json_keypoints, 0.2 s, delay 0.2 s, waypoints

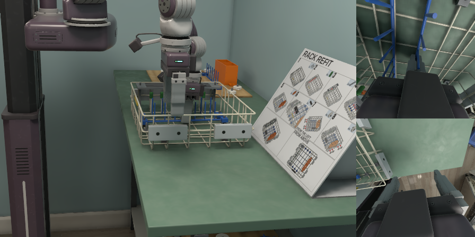R 254 -523 173, 0 0 -100, 0 -100 0, 94. L 357 -191 26, -6 -1 -100, 1 -100 1, 5. Base. Camera 70 -1498 459, 19 93 -31, 98 -18 4
{"right": {"points": [253.5, -523.6, 293.4, 253.8, -466.5, 173.5, 253.9, -580.5, 173.3]}, "left": {"points": [364.1, -190.0, 146.2, 357.2, -203.4, 26.6, 357.0, -178.7, 26.3]}, "base": [0.0, 0.0, 0.000]}

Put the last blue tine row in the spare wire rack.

{"right": {"points": [253.9, -523.0, 293.8, 253.7, -466.1, 173.7, 253.8, -580.1, 173.8]}, "left": {"points": [363.8, -189.8, 146.3, 357.2, -209.4, 26.7, 356.9, -172.7, 26.3]}, "base": [0.8, -0.5, 0.000]}
